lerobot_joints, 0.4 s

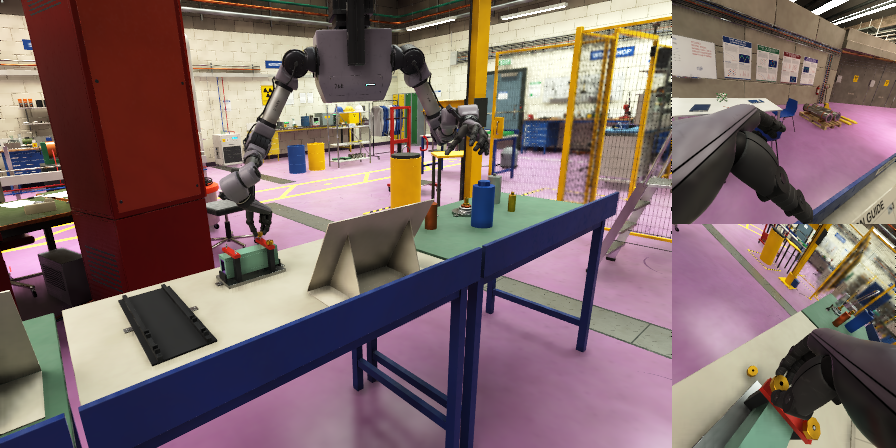R joints -8 30 89 56 -107 -134, 238 -405 140, 0 0 -100, -71 71 0, 17, tips 15 30 124, 22 63 125, 5 60 125, -12 42 56, -28 39 52. L joints -18 30 132 29 -41 52, 459 262 427, 40 -63 -66, -92 -32 -24, 96, tips 15 12 123, 26 -105 124, 5 -106 125, -16 -106 122, -40 -102 103. Torso joints 764. Base. Camera 1669 -280 569, -95 11 -28, 12 99 -4
{"right_j1.pos": -8.4, "right_j2.pos": 29.9, "right_j3.pos": 89.1, "right_j4.pos": 56.3, "right_j5.pos": -107.3, "right_j6.pos": -133.6, "right_grip.pos": 17, "right_thumb_x.pos": 14.7, "right_thumb_y.pos": 29.9, "right_thumb_z.pos": 123.5, "right_index_x.pos": 21.9, "right_index_y.pos": 63.2, "right_index_z.pos": 125.2, "right_middle_x.pos": 5.0, "right_middle_y.pos": 60.1, "right_middle_z.pos": 124.9, "right_ring_x.pos": -11.7, "right_ring_y.pos": 41.9, "right_ring_z.pos": 55.7, "right_little_x.pos": -27.6, "right_little_y.pos": 39.5, "right_little_z.pos": 51.6, "left_j1.pos": -18.0, "left_j2.pos": 30.2, "left_j3.pos": 132.1, "left_j4.pos": 28.7, "left_j5.pos": -41.4, "left_j6.pos": 51.7, "left_grip.pos": 100, "left_thumb_x.pos": 15.1, "left_thumb_y.pos": 12.0, "left_thumb_z.pos": 123.1, "left_index_x.pos": 25.9, "left_index_y.pos": -105.5, "left_index_z.pos": 124.4, "left_middle_x.pos": 5.0, "left_middle_y.pos": -106.3, "left_middle_z.pos": 125.3, "left_ring_x.pos": -16.1, "left_ring_y.pos": -106.4, "left_ring_z.pos": 121.7, "left_little_x.pos": -39.7, "left_little_y.pos": -102.1, "left_little_z.pos": 103.1, "t1.pos": 764.3, "forward.pos": 0.0, "left.pos": 0.0, "turn_left.pos": 0.0}

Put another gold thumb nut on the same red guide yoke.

{"right_j1.pos": -7.9, "right_j2.pos": 29.2, "right_j3.pos": 87.7, "right_j4.pos": 55.2, "right_j5.pos": -106.9, "right_j6.pos": -134.5, "right_grip.pos": 2, "right_thumb_x.pos": 19.6, "right_thumb_y.pos": 62.6, "right_thumb_z.pos": 108.7, "right_index_x.pos": 19.9, "right_index_y.pos": 44.5, "right_index_z.pos": 118.8, "right_middle_x.pos": 5.0, "right_middle_y.pos": 43.7, "right_middle_z.pos": 116.8, "right_ring_x.pos": -11.6, "right_ring_y.pos": 41.9, "right_ring_z.pos": 55.7, "right_little_x.pos": -27.2, "right_little_y.pos": 38.8, "right_little_z.pos": 52.2, "left_j1.pos": -18.1, "left_j2.pos": 30.2, "left_j3.pos": 132.2, "left_j4.pos": 28.7, "left_j5.pos": -41.4, "left_j6.pos": 51.7, "left_grip.pos": 100, "left_thumb_x.pos": 15.0, "left_thumb_y.pos": 11.9, "left_thumb_z.pos": 123.1, "left_index_x.pos": 25.9, "left_index_y.pos": -105.4, "left_index_z.pos": 124.4, "left_middle_x.pos": 5.0, "left_middle_y.pos": -106.2, "left_middle_z.pos": 125.3, "left_ring_x.pos": -16.1, "left_ring_y.pos": -106.4, "left_ring_z.pos": 121.6, "left_little_x.pos": -39.7, "left_little_y.pos": -102.0, "left_little_z.pos": 103.2, "t1.pos": 764.3, "forward.pos": 0.0, "left.pos": 0.0, "turn_left.pos": 0.0}
